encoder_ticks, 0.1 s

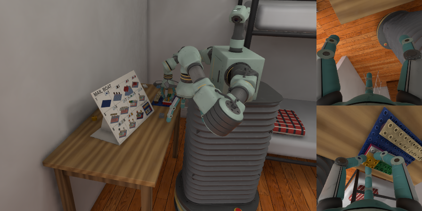R joints 61 69 -76 135 109 -112 -155, 327 -320 55, 0 -6 -100, -23 -97 6, 24, tips 0 -15 144, 20 9 146, -21 9 146. L joints 87 63 -55 140 -124 144 -67, 300 286 258, 0 0 -100, 0 -100 0, 142, tips 0 82 147, 71 -41 147, -71 -41 147. Torso joints 254. Base. Camera 447 1121 714, -4 -89 -44, -100 3 2
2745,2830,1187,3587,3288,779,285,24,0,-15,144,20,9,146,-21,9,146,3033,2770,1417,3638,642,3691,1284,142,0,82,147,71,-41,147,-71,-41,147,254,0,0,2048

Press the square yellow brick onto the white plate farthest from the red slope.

2744,2833,1187,3591,3286,780,286,9,0,-4,139,-13,-3,125,13,-3,125,3033,2770,1417,3638,643,3692,1284,142,0,82,147,71,-41,147,-71,-41,147,254,0,0,2048
